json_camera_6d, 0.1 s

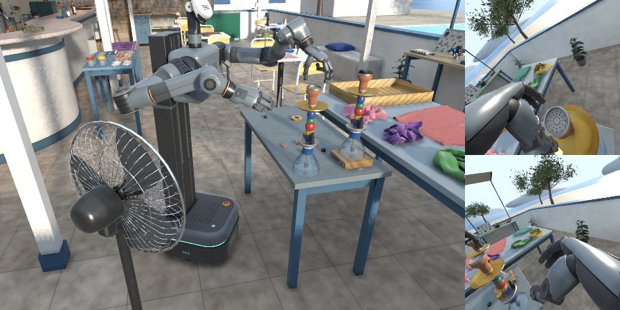R 113 -195 1227, 56 23 80, 74 31 -60, 46, tips 17 15 123, 26 78 125, 6 78 124, -13 40 67. L 356 -327 1394, 0 89 45, -88 -21 42, 72, tips 16 -3 123, 28 -91 124, 6 -92 125, -13 -41 67. Base. Camera 1492, -1 -89 -45
{"right": {"position": [0.113, -0.195, 1.227], "rotation": [0.385, -0.923, 0.003, 0.736, 0.305, -0.604], "gripper": 0.046, "thumb": [0.017, 0.015, 0.123], "index": [0.026, 0.078, 0.125], "middle": [0.006, 0.078, 0.124], "ring": [-0.013, 0.040, 0.067]}, "left": {"position": [0.356, -0.327, 1.394], "rotation": [-0.475, 0.397, -0.785, -0.880, -0.213, 0.425], "gripper": 0.072, "thumb": [0.016, -0.003, 0.123], "index": [0.028, -0.091, 0.124], "middle": [0.006, -0.092, 0.125], "ring": [-0.013, -0.041, 0.067]}, "base": [0.000, 0.000, 0.000]}

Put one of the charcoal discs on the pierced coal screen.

{"right": {"position": [0.114, -0.196, 1.228], "rotation": [0.385, -0.923, 0.004, 0.736, 0.305, -0.604], "gripper": 0.047, "thumb": [0.017, 0.015, 0.123], "index": [0.026, 0.078, 0.124], "middle": [0.006, 0.078, 0.124], "ring": [-0.013, 0.041, 0.067]}, "left": {"position": [0.375, -0.321, 1.432], "rotation": [-0.405, 0.404, -0.820, -0.914, -0.178, 0.364], "gripper": 0.073, "thumb": [0.016, -0.002, 0.123], "index": [0.028, -0.091, 0.124], "middle": [0.006, -0.092, 0.125], "ring": [-0.013, -0.041, 0.067]}, "base": [0.000, 0.000, 0.000]}
